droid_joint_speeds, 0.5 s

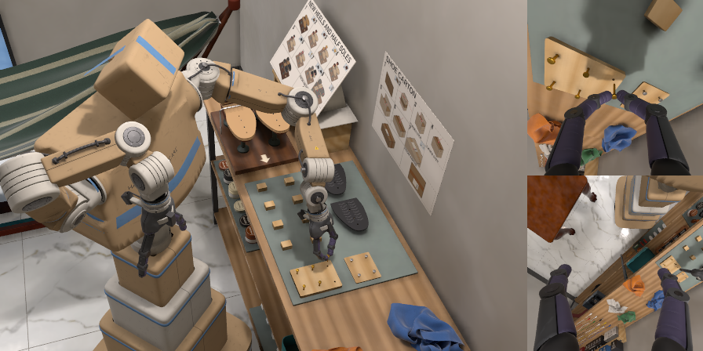R joints 161 30 -117 116 -77 58 77, 280 -240 500, 0 0 -100, 0 100 0, 126, tips 0 -74 146, 0 74 147. L joints 74 31 -102 80 -51 -21 33, 485 243 74, 31 -6 -95, 19 98 0, 5, tips 0 10 147, 0 -12 147. Torso joints 594. Base. Camera 897 -883 1619, -35 61 -72, 86 51 1

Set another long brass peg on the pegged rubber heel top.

[0.00, 0.00, 0.00, 0.00, 0.00, 0.00, 0.00, 0.00, 0.000, 0.000, 0.000, 0.000, 0.000, 0.000, 0.04, 0.73, 0.05, 0.98, -0.17, -0.25, 0.24, 1.00, 0.000, 0.000, 0.000, 0.000, 0.000, 0.000, 0.000, 0.000, 0.000, 0.000]
